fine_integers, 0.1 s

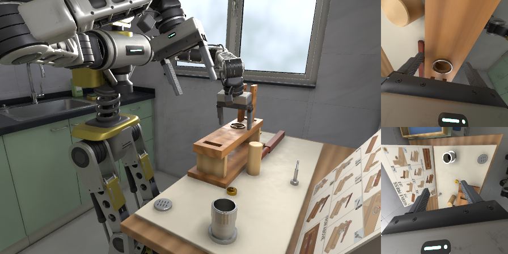R 437 -282 344, 42 -5 -91, -91 -3 -42, 76. L 474 69 152, 5 22 -97, -98 22 0, 99. Camera 617 -793 421, -33 89 -31, 94 35 1
43706,-28235,34438,-20177,19904,-5016,7648,47380,6948,15236,-18454,23021,2125,9929

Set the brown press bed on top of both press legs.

43703,-28251,34438,-20187,19889,-5013,7648,47017,5572,16537,-18460,23027,2142,5929
